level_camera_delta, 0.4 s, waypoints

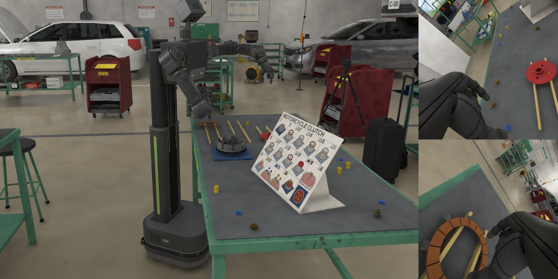R 3 594 2284, 28 96 0, 0 0 100, 39, tips 13 4 105, 13 74 106, 5 37 62, -8 34 56, -18 33 50. L 354 365 2268, 0 100 0, -65 0 76, 34, tips 13 -8 105, 13 -71 105, 5 -37 62, -8 -34 56, -18 -33 50. Base. Camera 1504, 0 31 95, 100 0 0

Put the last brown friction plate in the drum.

R500533504501500500499t500500500i499500500m500500500r500500500l500500500 L500500500t500500500m500500500r500499500l500500500 B500500500
